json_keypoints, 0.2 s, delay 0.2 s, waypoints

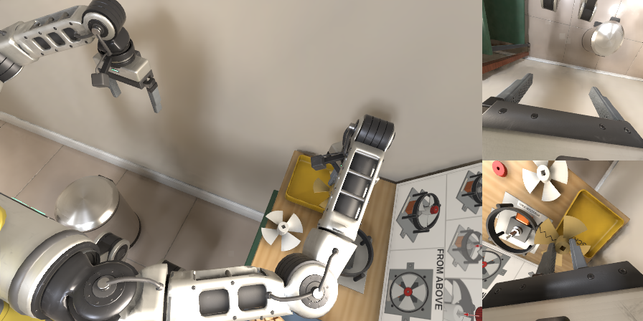R 472 -501 127, -1 0 -100, 68 73 0, 27. L 439 24 226, 0 0 -100, 0 100 0, 110. Base. Camera 73 -409 749, 50 20 -84, 41 -91 2
{"right": {"points": [472.7, -501.6, 246.6, 456.1, -518.6, 126.6, 487.9, -484.3, 126.5]}, "left": {"points": [439.2, 24.4, 345.5, 439.2, 89.4, 225.5, 439.2, -40.6, 225.5]}, "base": [0.0, 0.0, 0.000]}

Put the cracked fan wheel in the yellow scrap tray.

{"right": {"points": [527.1, -464.5, 215.1, 520.6, -471.8, 95.1, 534.1, -457.1, 95.1]}, "left": {"points": [439.3, 24.6, 345.8, 439.2, 89.5, 225.7, 439.2, -40.5, 225.8]}}
